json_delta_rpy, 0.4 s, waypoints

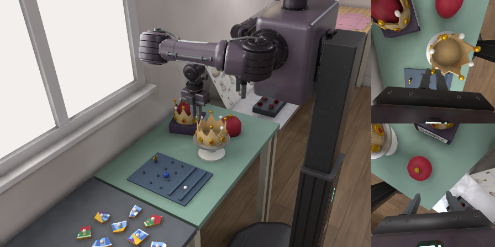R 351 -265 181, 0 0 -100, 71 -71 0, 66. L 401 42 198, 0 0 -100, -100 0 0, 14. Base. Camera -296 1084 966, 49 -68 -54, -83 -56 -5

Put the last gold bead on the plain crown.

{"right": {"position": {"x": -0.1, "y": -0.1, "z": -0.1}}, "left": {"position": {"x": -0.2, "y": -0.2, "z": -3.2}, "rotation": {"roll": -0.1, "pitch": -0.1, "yaw": 0.2}, "grip": 0.10}, "base": {"forward": 0.1, "left": 0.0, "turn_left": 0.0}}
